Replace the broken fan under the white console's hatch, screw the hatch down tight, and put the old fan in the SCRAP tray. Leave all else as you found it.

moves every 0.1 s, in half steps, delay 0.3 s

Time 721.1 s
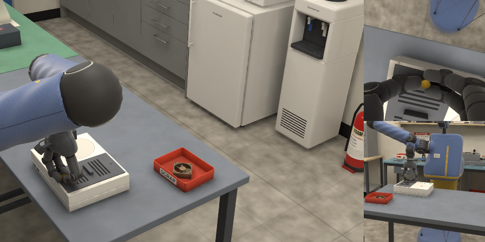C531 R423736560500600500432500574003t500484659i515508660m485511660e460613465

R496498500502594499500
R494496501501594497500e502506496
R497498502500594500500
R497498502500594500500e502506496
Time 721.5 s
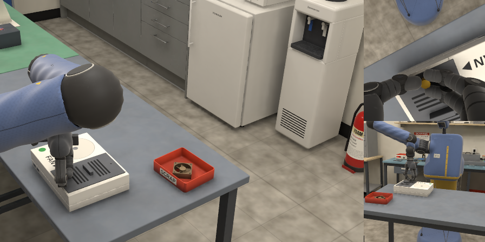C531 R423736560500600500496500600003t500484659i515508660m485511660e461614465

R497496502500574500500
R497496502499534498500
hold
R498498501500500500500t500506496i500498499
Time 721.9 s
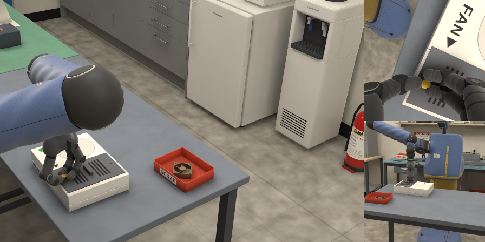C531 R423736560500600500560500580003t500484659i515508660m485512660e461615465

Rt500505497i500499500m500495497
R497496499t500503499m500497499
R497496499500496500500t500500501i500499500m500499500
R498496501500488500500t500499500i500501500m500501500
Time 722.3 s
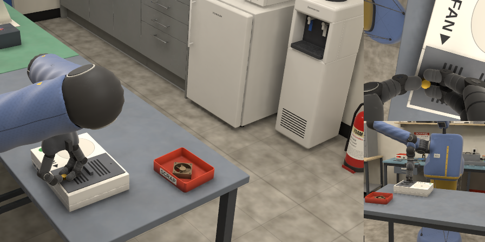C531 R423736560500600500567500574003t500484658i515508660m485511660e461615466

R498496501500478500500t500497499i500503499m500503499
R497496499500456500500t500496499i500504499m500504499e499500494
R497496499500430500500t500493500i500511499m500507499
R497496499500412500500t500496500i500512500m500507500e499500494
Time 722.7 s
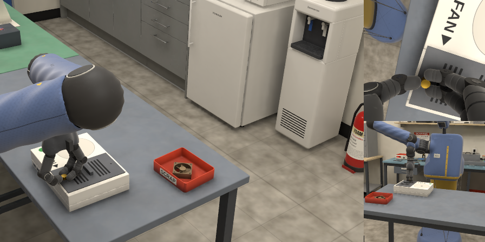C531 R423736560500600500562500578006t500483659i515509660m485513661e461615465

R497498499500406500500t500499500i500508500m500504500
R498498501500406500500t500502500i500502501e499500494
R498498501500406500500
R498498501500406500500e499500494
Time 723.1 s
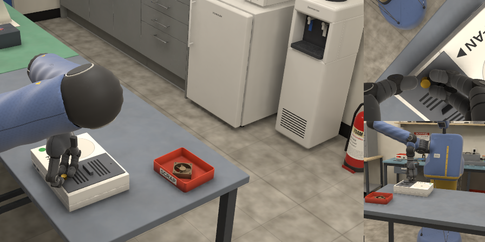C531 R423735560500600500513500599020t500477659i515520659m485520660e461614465

R497498499500406500500
R498498501500404500500e498498497
R498496501500404500500
R498496501500404500500
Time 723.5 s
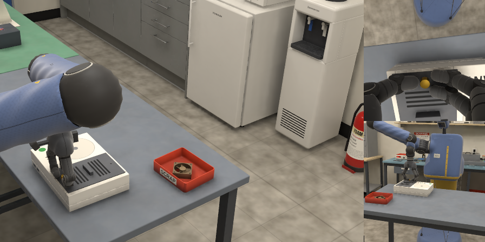C531 R423736560500600500446500584019t500479659i515520660m485520660e460614465

R498498501500406500500e498500497
R497498502499406498500
R497496502499406498500
R498498501500406500500e498500497
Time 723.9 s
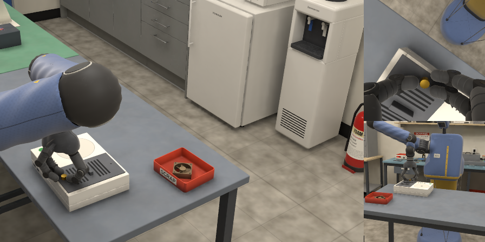C531 R423736560499600501404499528019t500479659i515520660m485520660e460613464

R498498501498406501500
R497496502500406500500e499498498
R497498502500406500500
R496498500500406500500e500500496
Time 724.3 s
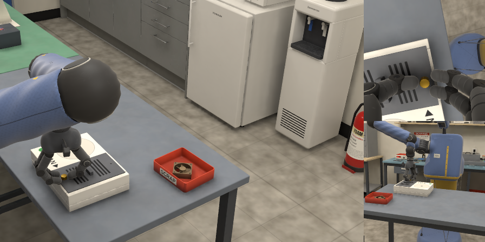C531 R424736560500600500409500458019t500479659i515520660m485520660e460612465

R496498500500406500500
R497496502500404500500e498498497
R497498502500404500500
R496498500500406500500e496496498
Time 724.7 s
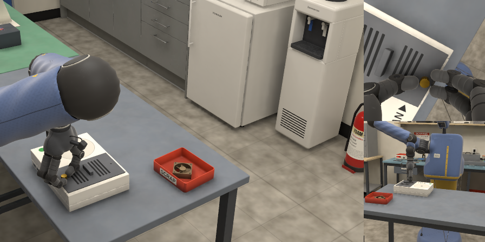C531 R423736560500600500457500410019t500479659i515520660m485520660e459611466

R496498500498406501500
R496496500500406500500
R496496500500406500500e500500496
R497496499500406500500
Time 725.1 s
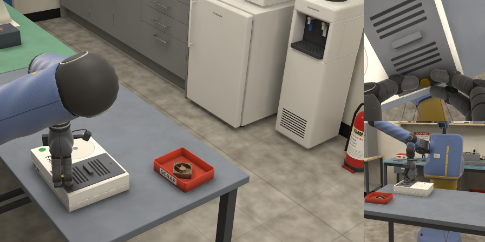C531 R423736560500600500527500404019t500479659i515520660m485520660e459609467

R496496500500406500500e498496497
R496498500500406500500
R496498500500404500500e498498497
R497500499498404501500
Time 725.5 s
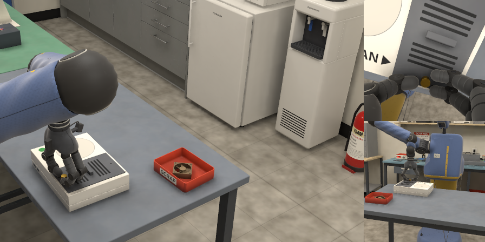C531 R423735560500600500583500444019t500479659i515520660m485520660e458608467

R497498499500406500500e498500497
R497498499500420500500
R497498499500456500500
hold
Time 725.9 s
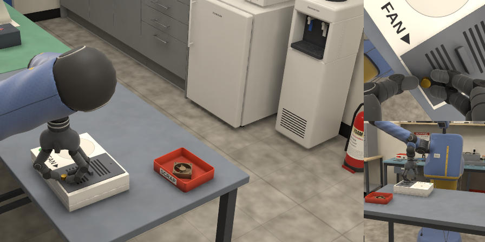C531 R423736560500600500599500512019t500479659i515520660m485520660e458607468

hold
Rt500503500i500497500m500498500
Rt500505500i500495500m500495500
Rt500505500i500495500
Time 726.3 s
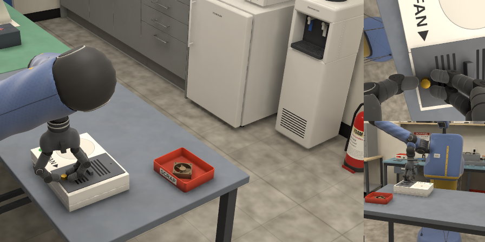C531 R423736560500600500592500540019t500479659i515520660m485520660e457607467

R498498501500502500500t500504500i500495500m500495500
Rt500498500i500495500m500495500
R498498501500504500500i500495500m500495501
R498498501500506500500i500495499m500500501
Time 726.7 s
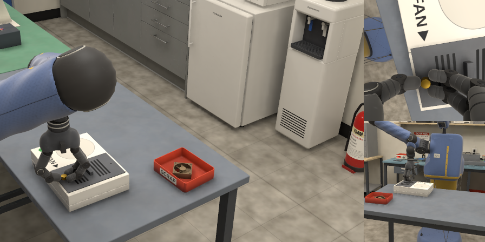C531 R423736560500600500592500539010t500483659i515515660m485516660e457607467

R496498500500510500500t500501500i500498500m500499500
R496498500499520498500t500503499i500499499m500498499
R496498500499536498500t500505497i500498498m500496497e500502500
R497498502500560500500t500504498m500497498
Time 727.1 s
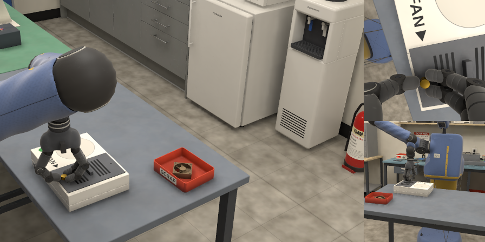C531 R423736560500600500593500536008t500481659i515510660m485513661e458607467

R498496501500582500500t500504498m500496498e502508492
R498496501500594500500t500504498i500497499
R497496502502596499500t500505498m500496498e503508494
R498496501502598499500t500506497i500496498m500496498
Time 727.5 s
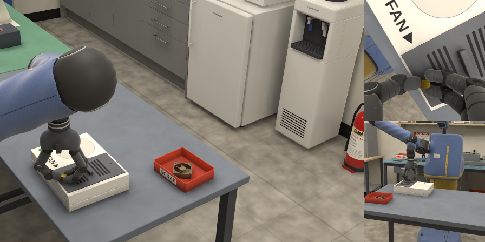C531 R423736560500600500600500501005t500483658i515510659m485512660e458607468

R497496499499598498500m500495498e505508493
R497496499499598498500t500507496i500494497m500494497
R498496501500598500500e502508492
R497496499502598499500
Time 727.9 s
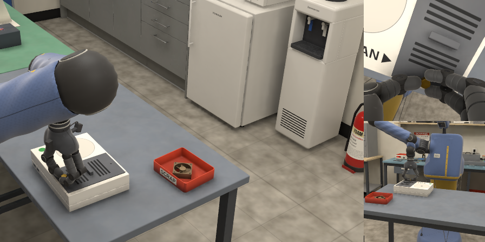C531 R423736561500600500576500435004t500484658i515509659m485511660e458608467

R497496499501600497500t500507497i500495498
R497496499500600500500e503510494
R497496499500598500500
R496496498500594500500e500508493
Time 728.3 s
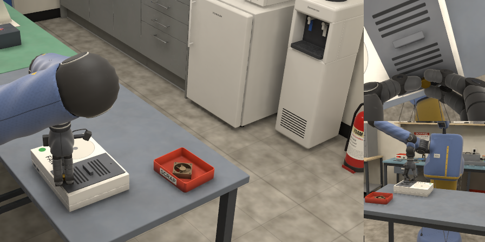C531 R423736561500600500513500401003t500484658i515508659m485511660e459609467

R496496498500594500500
R496496498499594498500
R496496498501592497500e503508494
R495496499501594497500
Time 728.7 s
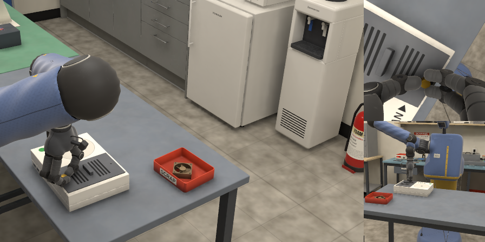C531 R424736560499600500444500417003t500484659i515508660m485511660e459611466

R495496499500594500500e502508492
R495496499500594500500
R495496499500594500500e502508492
R495496499502596499500
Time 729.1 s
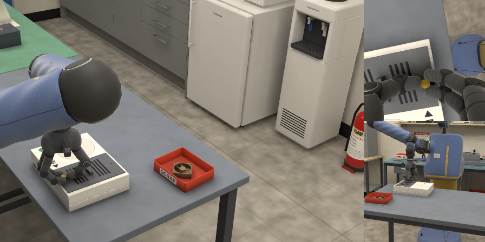C531 R424736560500600500404500473003t500484659i515508659m485511660e460612466

R495496499501594497500e503508494
R496496500499592498500
R494496501500594500500e501506497
R496496500502594499500
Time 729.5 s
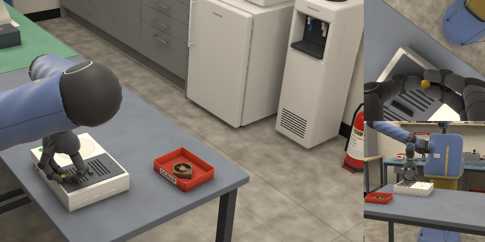C531 R424736560500600501406499534003t500484659i515508659m485511660e460613465

R496496500502594499500e501508495
R494496501500594500500
R494496501500594500500e502508496
R497496502499594498500
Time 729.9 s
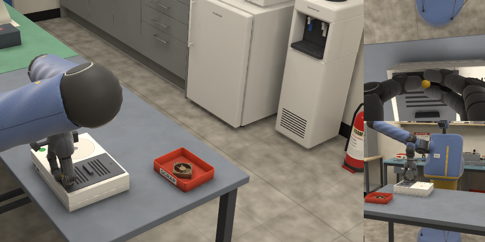C531 R423736560500600500458500591003t500484659i515508659m485511660e460614465

R497496502499594498500e502504496
R497496502502594499500
R497496502502582499500
R498496501500546500500
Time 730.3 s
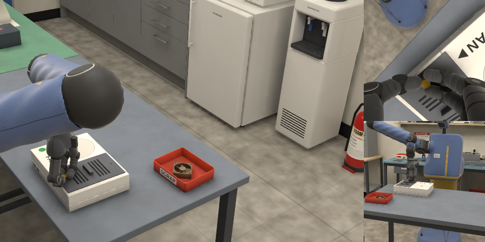C531 R423736560500600500527500596003t500484659i515508659m485511660e461615466

R498496501500516500500e497500499
hold
hold
R497496499500496500500t500505497i500497499m500496499
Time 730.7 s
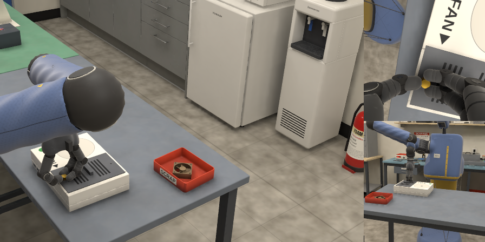C531 R423736560500600500568500574003t500484659i515508659m485511660e461616465

R497496499500494500500t500501500i500499500m500499500
R497494499500484500500t500499500i500501500m500501500
R497494499500468500500t500497500i500502500m500502500
R497496499500442500500t500496499i500503499m500504499e499500494
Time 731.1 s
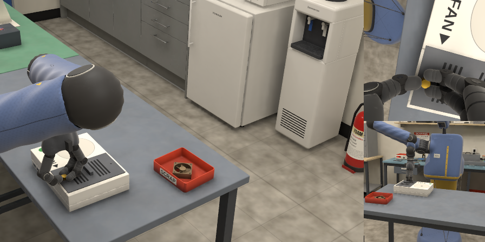C531 R423736560500600500567500574003t500484659i515508660m485511660e461615465

R498496501500418500500t500495500i500507499m500506499
R498496501500408500500i500510499m500508499e499500494
R497498499500406500500t500499500i500509500m500505500
R497498499500406500500i500504501e499502494
